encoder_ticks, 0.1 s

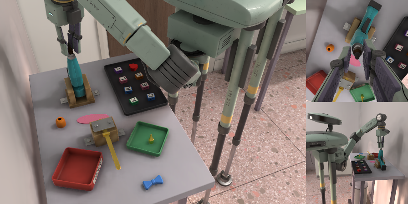R joints -31 123 52 89 51 115 10, 563 -189 1216, 3 -11 -99, -100 2 -3, 21. Torso joints 617. Base. Camera 955 467 1696, -55 -47 -69, -66 75 1
1694,3452,2635,3065,2630,3359,2157,21,617,0,0,2048

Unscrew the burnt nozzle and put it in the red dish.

1699,3447,2630,3065,2634,3363,2488,21,617,0,0,2048
